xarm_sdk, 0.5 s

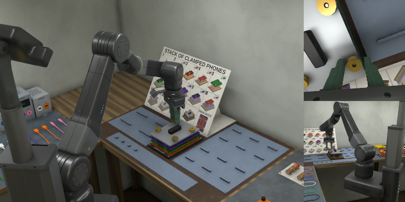R 597 -289 74, 0 0 -100, 85 52 0, 33. Camera -1004 -496 1038, 87 16 -47, 15 -99 -7
arm.set_servo_cartesian([596.9, -288.9, 74.3, 179.9, 0.0, 121.5])
arm.set_gripper_position(256)

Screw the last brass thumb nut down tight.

arm.set_servo_cartesian([597.0, -288.1, 74.5, 180.0, -0.2, 145.8])
arm.set_gripper_position(125)
